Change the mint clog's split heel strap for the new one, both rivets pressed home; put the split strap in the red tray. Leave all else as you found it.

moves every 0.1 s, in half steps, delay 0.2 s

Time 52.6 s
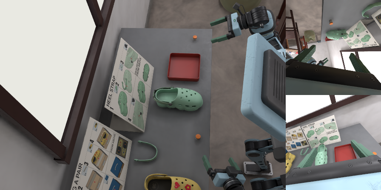C558 R548757482409540505510511599110e628801501 L537784338480543588409458500110e576824256

hold
R500494500 L500494500e503482483
R501480501e490486499 L500478500e508450458
R503462500e484472499 L501462499e513424445
R501452499e487460501 L500452500500500503500e511414449
R500450500e492454503 L500448500e508414458
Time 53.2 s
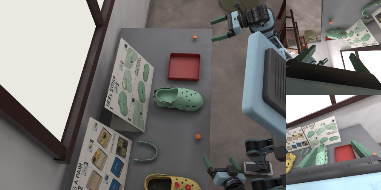C558 R548752482408540505510511599110e626798501 L537779338480543588409458500110e577814248

R500454500500500500500e493458501 L500454500500500500500e510418465
R500466500e496470496 L499468499e517430469
R499482501e497484494 L499484499501500499500e517448475
R497498500e497498497 Le511472486
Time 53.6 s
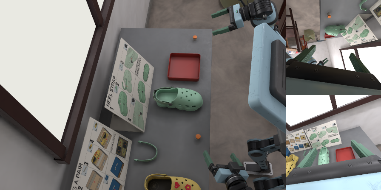C558 R548742482408540505510511599110e625788501 L537769338479543588410457500110e579796240

hold
hold
hold
hold
B504495500
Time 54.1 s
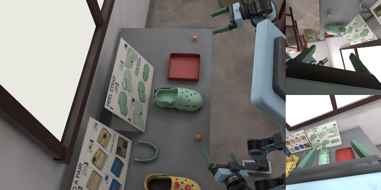C558 R548742482408540505510511599110e624788501 L537769338480543588409458500110e581793238

B509488500
B515480500
B519474500
B522471500
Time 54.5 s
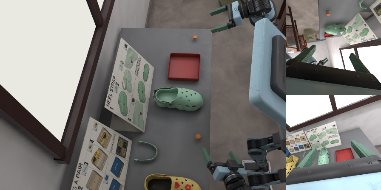C558 R545741486408540505510511599110e621788506 L533769342480543588409458500110e577793243

B524469500
B523470501
B521473501
B517478500
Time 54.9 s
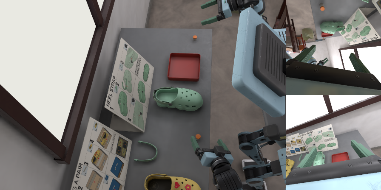C558 R535742500408540505510511599110e611788520 L524769356480543588409458500110e568793257

B512484500
B505493500
hold
R504496496
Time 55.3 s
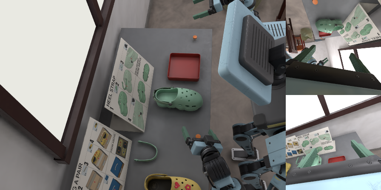C558 R529742508409540505510511599110e606788527 L518769364480543588409458500110e563793264

hold
hold
hold
hold
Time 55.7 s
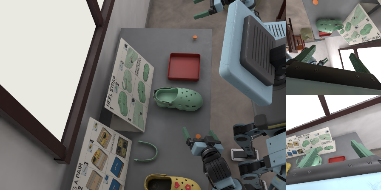C558 R530742508408540505510511599110e606788527 L519769363479543588409458499110e563793264

R499502499499502499460 L500500500499502501460
R493514499490506493460 L500502503494510508460
R484528496480512486460 L500506506490522518460
R469548494470520479463 L500508508486532528461
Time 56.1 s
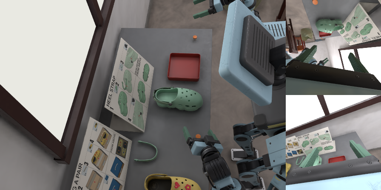C558 R529743507409542505512514598087e606788527 L519769364481544588411455503089e562793264

R455564494465524476500 L501510510482538533500
R445576493462524479500 L501512510480542534500
R442580493462524479500 L500514511480544534500
R441582489463524480500 L499514513482542535500
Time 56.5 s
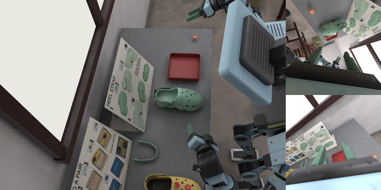C558 R520756506419558507532534588050e606782530 L519772366494552585429438533070e555792269

R443580483463524483500 L497516511482542535500
R449580472462524485500 L497516511479542535500
R456576462463524486500 L496516513480542534500
R467564456467524487500 L496516513484538530500
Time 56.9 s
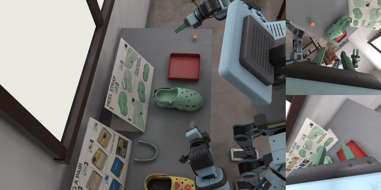C558 R507774502430571502553551568050e604775532 L518775368505564576463430561050e546790275

R479552453470522490500 L496514510486532525500
R487546451472522492500e467508496 L496512510486530525500
R494548435472526492500e450558482 L493516516484534530500
R500548418470528490500 L490520518482540533500
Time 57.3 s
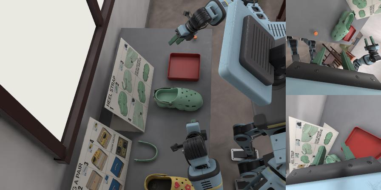C558 R502787492436577497569558543050e598769533 L517778371510574566497434575050e539787281

R508546409473528490500 L489522520480544534500
R514544409476528490500 L489522523480542534500
R515546411479530490500 L489522528480542534500e469470531
R511548418482530490500 L487522530480542534500e470462527
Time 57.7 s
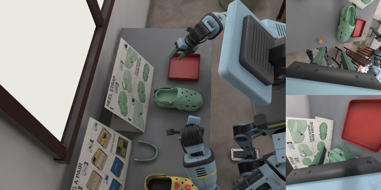C558 R503797473442581495580558515050e585786525 L515783375508585551537450578050e532783290

R501558425483530489500 L483524534480544537500e472470537
R493560442486528489500 L483526537482542535500e476480544
R489550466493518493500 L485528544480542534500
R487530490 L482528547480542534500
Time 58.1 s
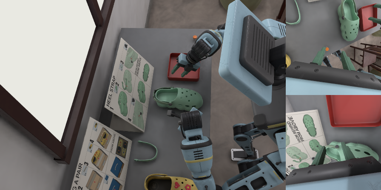C558 R504810456448585497585551489050e574800512 L512789383498593537572476565050e526777298

R494514500499500499500 L482530552479542535500
R499504501 L482530558479542535500
L479534564479542535500
L476536567482540535500
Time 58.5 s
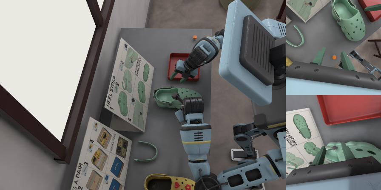C558 R502814455449586497586550487050e574802510 L508795395483596524592506539050e521773310

L475540571482540535500
L475544571480542537500
L472546565480540537500
L470548555485536533500
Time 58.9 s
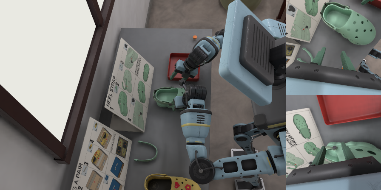C558 R502814455449586497586550487050e574802510 L502804410464592518593536506050e519771325

L475540534492522520500
L483530514497508508500e504520510
L493516504
L499504501
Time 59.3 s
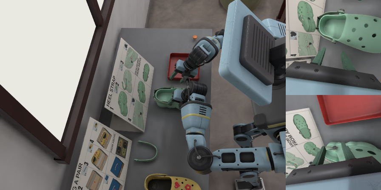C558 R502814455449586497586550487050e574802510 L497814418452586517585550486050e520773332

hold
hold
R494510497500500500475 L493510501501500499475
R487520493 L487522504
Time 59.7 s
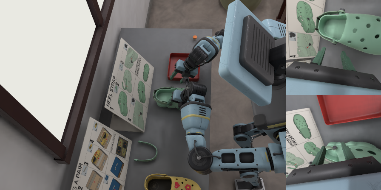C558 R502814455449586497586550487050e574802510 L496814418452586518585550487050e520773332

R479530490 L482530507500502500500
R477534489 L480534509
R480530489500498500500 L483530511500502500500
R484522487 L489522511
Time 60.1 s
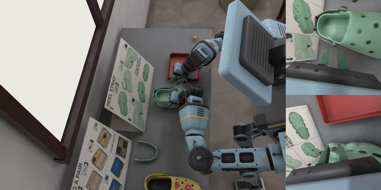C558 R498819453449586497586550487025e573805507 L493820420453586518586550486025e521776333

R491512489 L493512510
R496506493e494498497 L497506508
R497502497
hold
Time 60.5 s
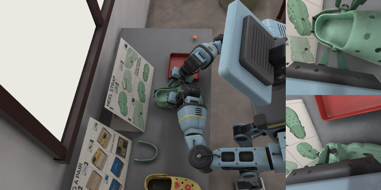C558 R495823451449586497586550487025e572806505 L491823422453586519585550485025e521777335

hold
R500500500500500500475 L500500500500500500475
hold
hold
L500500500
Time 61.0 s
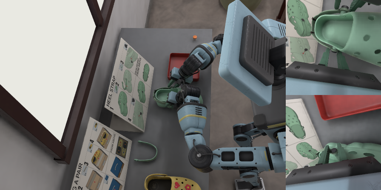C558 R495823451449586497586550487016e572806505 L491823422453586519585550485016e521777335

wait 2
L499500499
R500500503 L499500496
R501500507 L499500493
R503500511 L499500490
R501498510 L499500490
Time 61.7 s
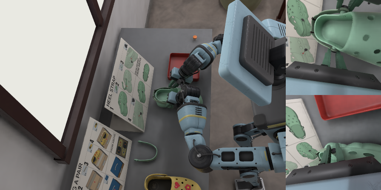C558 R495823451449586496586550487016e572806506 L491823422453586519585550485015e521777334

R501498507 L499500493
R501500507 L500500494
L500500494
hold
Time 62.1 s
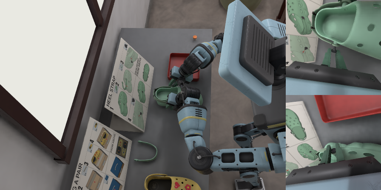C558 R496823453449586497586550487016e573805507 L490823420453586519585550485015e521778333

hold
hold
L499492496503502494500
L497480494506502489500
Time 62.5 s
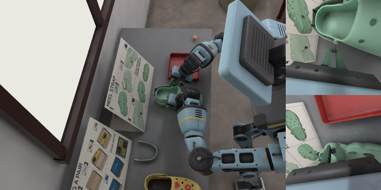C558 R496823453449586497586550487016e573805507 L490823419453586519586549485015e521778332

L496466501508504480500
L494462514511506472500
L494474542513506467500
L496490572513506467500
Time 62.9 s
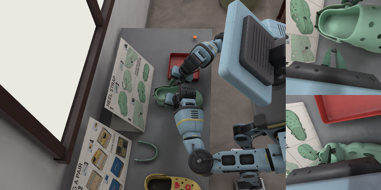C558 R496823453449586497586550487016e573805507 L490817420467591525592537485015e520775330

L496506586514506469500
L497520582513506473500
L499538552507504484500e517506551
L499550516
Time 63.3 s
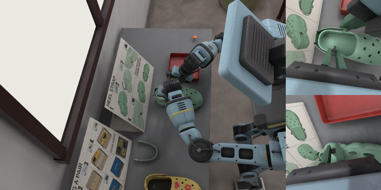C558 R496823453449586497586550487016e573805507 L489817437491593535597516483015e523775347

L499538493
R501500501 L499516484
R501500504 L497504486500500500500
R501498507 L497502489
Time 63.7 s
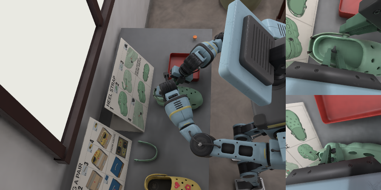C558 R496823453449586497586550487016e573805507 L488825438493593536597514483015e524778348

R501498510 L499500490
R501500516 L497500489
R503502517
R503500517
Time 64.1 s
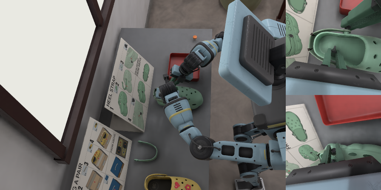C558 R496823455449586497586550487016e575804509 L488825436493593536597514483015e524779346

R503500514
R501500513
R501500507
hold
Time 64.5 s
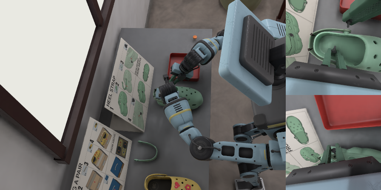C558 R497823459449586497586550487016e577803511 L488825435493593536597514483015e524779346

R500500500
hold
R500500503503498500500 L500498500
R499500516507492499500 L501486501
R497498531510482496500 L500468503
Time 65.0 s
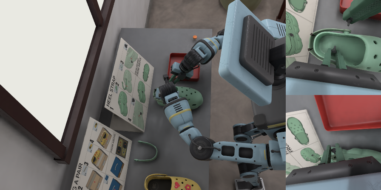C558 R497823459449586497586550488016e577803511 L488825435493593536597514483015e524778346

R492494542517468494500 L499450499500500503500
R483492545523456491500 L499442487499500507500
R475492540525452489500 L498456451496498516500
R469492534527452490500 L500478418492498523500
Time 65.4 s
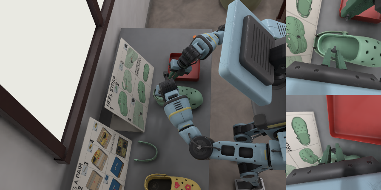C558 R495822467454589497587546514016e577796517 L488815434490593535597517483015e522774344

R468496533527452490500 L511504404493498521500e491504401
R466502534527452490500 L528518407494498517500
R466512537527452490500 L541526411492498514500
R466518540527452490500 L547528414493496513500
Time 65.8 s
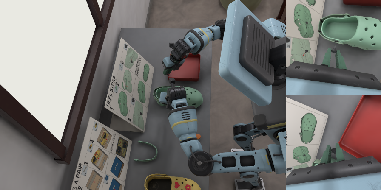C558 R487821475462592499577533554016e571790518 L491814415475592531594531484015e520775323

R466524542527452490500 L549528416493496513500
R468532544527450490500 L551528415493498513500
R475540540527452490500 L548524415493496513500
R480542531525456491500 L544522416492494514500
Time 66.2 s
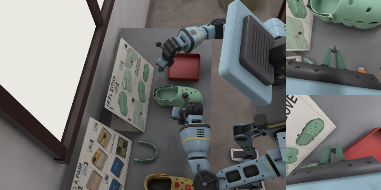C558 R479828485469595505549511586016e566787516 L502820394463589525590541484015e524779305

R489538520517470494500 L534516429492496514500e521500445
R496528510508486497500 L521508448493496513500
R500518503 L508502475
R500512500 L503502492
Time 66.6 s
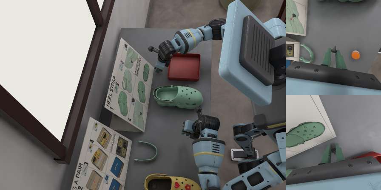C558 R477835488471595510532500595016e564788515 L509823380454586520586549485015e529780293

L500502500499500501500
hold
hold
hold
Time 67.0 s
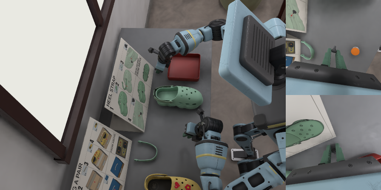C558 R477836489471595510532500595016e564788515 L509823379453586519585550485015e529781292

R500500500
R500498500500500500511
hold
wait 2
R500498500
